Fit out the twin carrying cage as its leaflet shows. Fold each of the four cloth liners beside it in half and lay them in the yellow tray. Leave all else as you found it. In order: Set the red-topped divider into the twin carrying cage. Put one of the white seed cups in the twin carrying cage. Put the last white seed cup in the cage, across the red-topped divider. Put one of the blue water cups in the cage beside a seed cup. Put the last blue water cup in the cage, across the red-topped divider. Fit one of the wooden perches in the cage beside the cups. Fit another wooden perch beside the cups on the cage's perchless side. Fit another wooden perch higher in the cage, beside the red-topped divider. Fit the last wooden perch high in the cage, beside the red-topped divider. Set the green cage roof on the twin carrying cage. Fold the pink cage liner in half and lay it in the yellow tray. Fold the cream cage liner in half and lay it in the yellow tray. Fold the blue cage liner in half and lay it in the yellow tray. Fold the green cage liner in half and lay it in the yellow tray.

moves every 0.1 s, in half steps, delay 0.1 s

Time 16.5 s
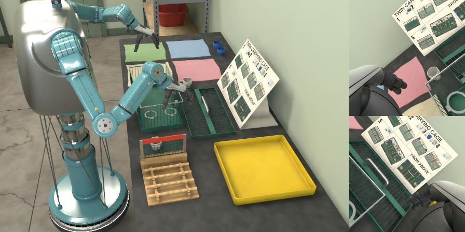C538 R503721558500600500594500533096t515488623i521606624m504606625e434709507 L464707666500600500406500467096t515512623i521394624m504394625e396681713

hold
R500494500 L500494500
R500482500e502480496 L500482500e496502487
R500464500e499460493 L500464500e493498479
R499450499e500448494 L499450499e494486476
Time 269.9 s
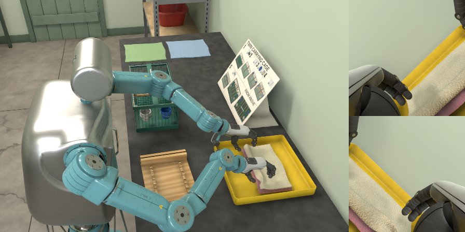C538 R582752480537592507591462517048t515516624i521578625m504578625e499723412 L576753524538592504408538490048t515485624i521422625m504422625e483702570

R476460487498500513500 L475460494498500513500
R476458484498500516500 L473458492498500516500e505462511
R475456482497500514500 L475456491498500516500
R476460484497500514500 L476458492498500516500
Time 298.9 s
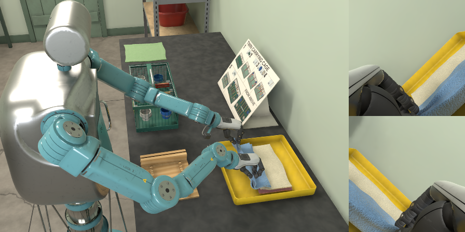C538 R572745475534594506592466517000t515535625i521550626m504551624e487697411 L565745523534594504407534490000t516467624i521452625m505454625e462702555

R482528495498500507500 L482526498
R483526497498500507500 L482526498500500506500
R482526498 L484526498500500506500
R484524498498500504500 L484524498500500506500
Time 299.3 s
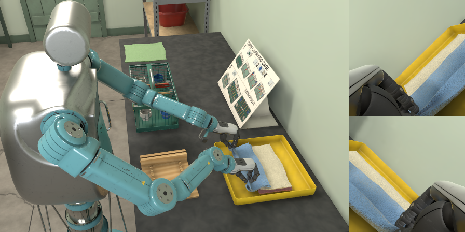C538 R568751474530595506594470518000t515535625i521550626m504551624e486699410 L561751523530595504405530489000t516467624i521452625m505454625e460703555

R486522497498500504500 L486524497500500506500
R487522498500500506500 L487522498500500506500
R489522497500500506500 L489520500498500504500e498502504
R490520498498500504500e501500499 L489520500498500504500
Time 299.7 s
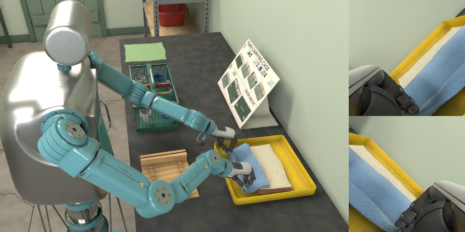C538 R565755474527596505595473518000t515535625i521550626m504551624e485700410 L558755522527596503404527489000t516467624i521452625m505454625e459704554

R490518498498500504500 L489518500498500504500
R492514497498500504500 L490518498500500506500
R493510498 L493510498
L497504500
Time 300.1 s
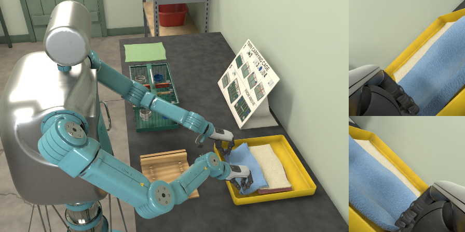C538 R563759473524597504595476518000t515535625i521550626m504550624e485701410 L556759522524597503404524489000t516467624i521452625m505454625e459705555

hold
hold
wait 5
R500498500t504535483i497477488m500493496 L500498500t503466485i497521489m500509495
R500496500t502519492i499492496m500503499 L500496500t502481493i499504498m500496499
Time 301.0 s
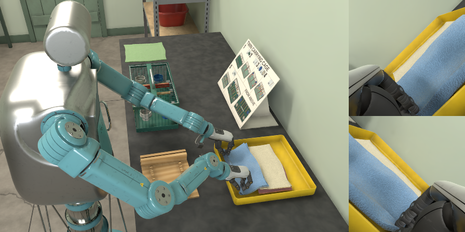C538 R563759473524597504595476518000t515535625i521550626m504550624e484701410 L556759522524597503404524489000t516467624i521452625m505454625e458705555

R500494500t500495499i500514500m500514501 L500496500t500503499i500483502m498477503
R500494500t500482500i500522500m500518501 L500494500t499514500i500473502m498476501
Rt500480500i499522500m500522501 L500494500t499519501i500476500m498480500
R500496500t500486500i500516499m500514500 L501494499t499514501i500485498m500488498
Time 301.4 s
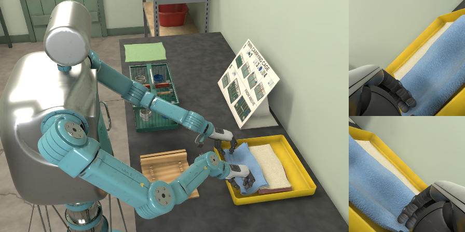C538 R563758473524597504595476518024t515526624i521565626m504566625e485700410 L556758522524597503404524489025t515473624i521433627m504433627e458705555

R499494499i500507500m500507501 L500494500i500495498m500494499
R499490499t500496500i500502500m500501500 L499492499t500504500i500499500
R500486500 L499486499t500503500
R500482500t500499500m500499500 L499482499
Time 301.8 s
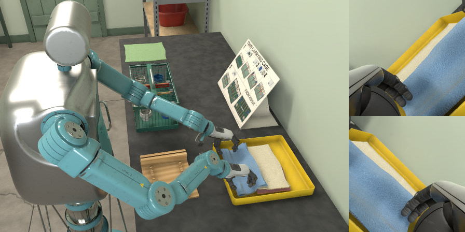C538 R563756473524597504595476518043t515517624i521576625m504576625e485700409 L556756522524597503404524489043t515482624i521424625m504425625e459705556

R500480500t500501500 L500480500t501500500
R499478499 L500480500t500498500
R500472500 L500474500
R501464501 L501464501
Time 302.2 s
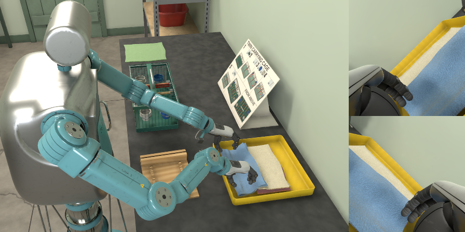C538 R563751473524597504595476518043t515518624i521576625m504575625e486699407 L556751522524597503404524489043t515482624i521425626m504425625e459704557

R503452503500500503500 L503452503
R503442500 L504442502
R506438500 L506436500500500503500e518474513
R506436500 L506436500
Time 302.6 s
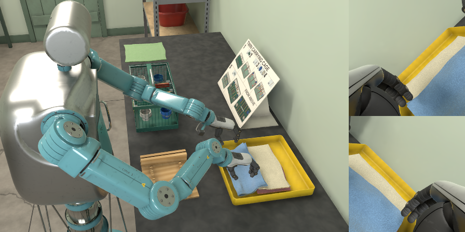C538 R564740473523597504596477518042t515518624i521576625m504575625e488695406 L556740522523597503403523489042t515482624i521425626m504425625e461701560

R508434503500500503500e521468496 L510432502
R513430502e524464499 L513430502500500503500
R516428502e524464502 L516428502
R517426500499500501500 L517428500
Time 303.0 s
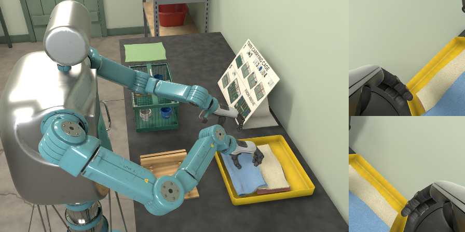C538 R566725474522598504596478518042t515518624i521576625m504575625e493688405 L559725522522598503403522489042t515482624i521425626m504425625e466694561

R516430502 L516430502499500501500
R514436503500500503500 L514434500
R511452503 L510452502
R507470502 L507470502
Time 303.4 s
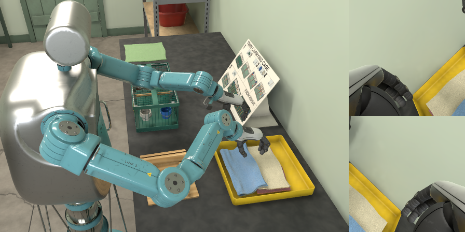C538 R569712474520598504596479518042t515518624i521576625m504575625e496682407 L562712523521598502403521489042t515482624i521425626m504425625e470689561

R503486500 L504486502
hold
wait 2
B500501500
B500504500
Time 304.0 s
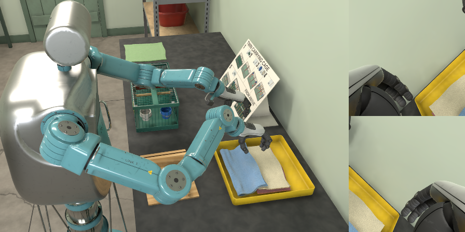C538 R569710474520598504596479518042t515518624i521576625m504575625e497681407 L562710523521598502403521489042t515482624i521425626m504425625e471688561

B500508500
R500500503 B499513500
B499517500
B499521500
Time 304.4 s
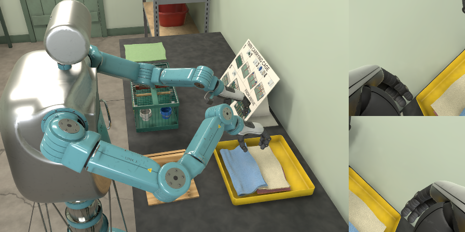C538 R569710478520598504596479518042t515518624i521576625m504575625e496681412 L561711527521598502403521489042t515482624i521425626m504425625e470688566

B499525500
B499529500
B499533500
B498537499
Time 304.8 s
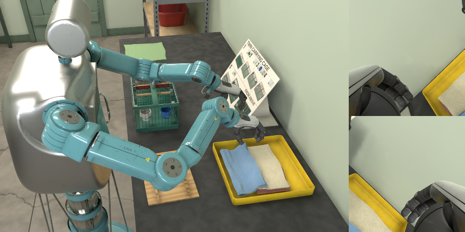C538 R566710490520598504596479518042t515518624i521576625m504575625e493681424 L559710538521598502403521489042t515482624i521425626m504425625e467688578

B498541499
B498544500
B498547500
B498551500
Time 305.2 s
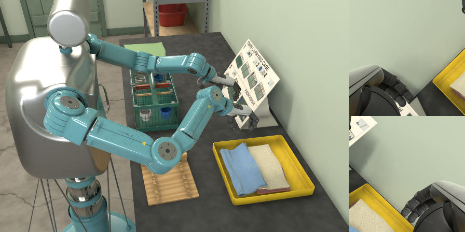C538 R563710505520598504596479518042t515518624i521576625m504575625e490681438 L556710553521598502403521489042t515482624i521425626m504425625e465688591

B498554500
B497557500
B497559499
B497562499
